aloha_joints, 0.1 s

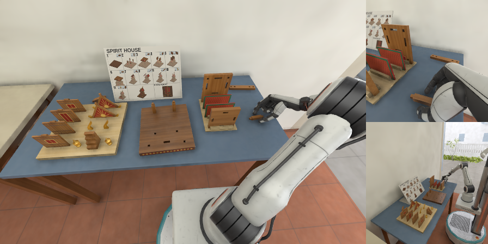R joints 54 36 88 25 87 -99, 528 -310 1, -8 55 -83, 99 14 0, 22, tips 23 36 177, 22 97 178, 9 62 106, -14 57 94, -30 56 85. Torso joints 354. Base. Head -4 51. Camera 17 149 615, 63 -4 -78, -7 -100 0
[0.937, 0.634, 1.534, 0.440, 1.517, -1.720, 0.16, 0.023, 0.036, 0.177, 0.022, 0.097, 0.178, 0.009, 0.062, 0.106, -0.014, 0.057, 0.094, -0.030, 0.056, 0.085, 0.354, 0.000, 0.000, 0.000, -0.069, 0.889]

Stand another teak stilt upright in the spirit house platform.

[0.935, 0.632, 1.540, 0.442, 1.505, -1.720, 0.16, 0.021, 0.036, 0.176, 0.021, 0.096, 0.177, 0.009, 0.062, 0.106, -0.014, 0.057, 0.094, -0.030, 0.056, 0.084, 0.354, 0.000, 0.000, 0.000, -0.070, 0.889]
